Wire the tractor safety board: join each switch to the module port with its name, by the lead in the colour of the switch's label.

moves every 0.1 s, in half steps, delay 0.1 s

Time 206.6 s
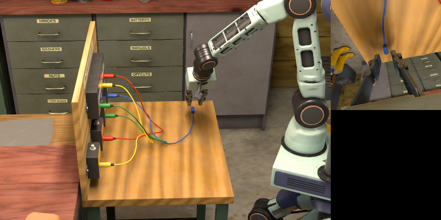C531 R528745669493587550401500488030e598628615

R492548517500520498500
R498536518
R500526518
R500522516
R500512508
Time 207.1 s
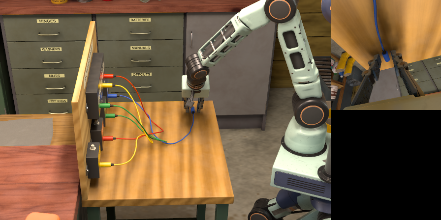C531 R527755674500587550400501499030e585632616

hold
hold
R500504502500500500490
R500502500500500500490
R498502500500498502472
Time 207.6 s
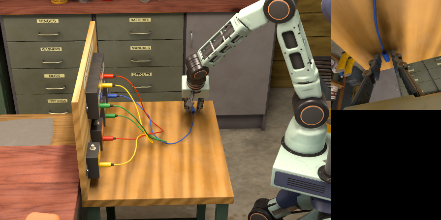C531 R527755674501587550400501500024e585632617

hold
hold
hold
R500500500
hold
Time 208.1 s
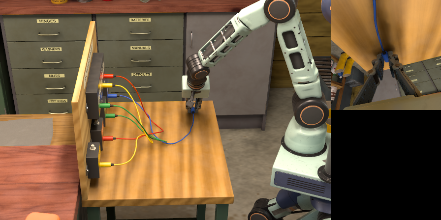C531 R527755674499587550400500499014e585632617

hold
R495472488500496500500
R488442474500488500500
R476426455500474500500
R462428444500460498500
